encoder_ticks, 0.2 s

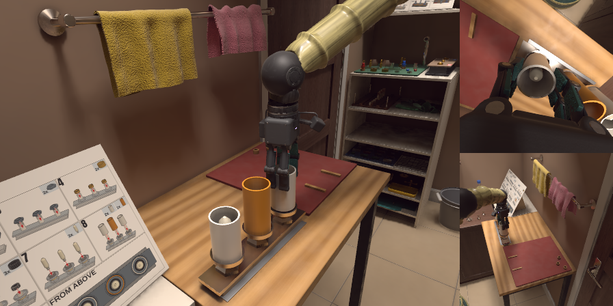R joints 140 17 44 105 -44 -62 50, 681 -14 979, 0 -1 -100, -8 100 -1, 57. Torso joints 500. Camera 444 556 1315, 50 -76 -41, -85 -53 -6
3646,2241,2546,3244,1548,1346,2621,57,500

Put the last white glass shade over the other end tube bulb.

3643,2239,2543,3247,1546,1354,2623,45,500
